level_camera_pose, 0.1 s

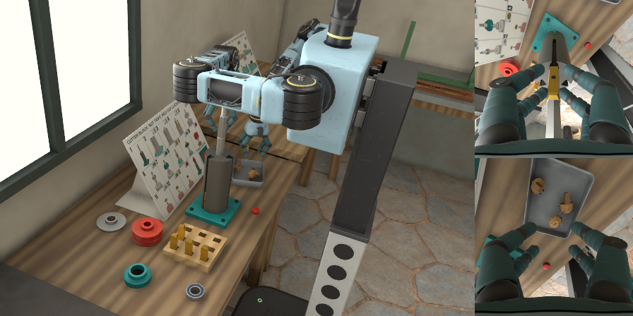R 149 823 1364, 0 100 0, 97 0 24, 44, tips 19 -30 131, 19 30 131, -19 30 131, -19 -30 131. L 15 655 1219, 2 98 -21, 99 0 13, 23, tips 19 20 131, 19 -20 131, -19 -15 130, -19 14 129. Base. Camera 954, 6 53 85, 99 -11 0
R537706591500600500597500524044t500500500i500500500m500500500r500500500 L504664555502598479599500513023t500500500i500500500m500500500r500500500 B500500500

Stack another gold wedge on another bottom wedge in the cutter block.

L504664555503598479599500513023m500516493r500484493
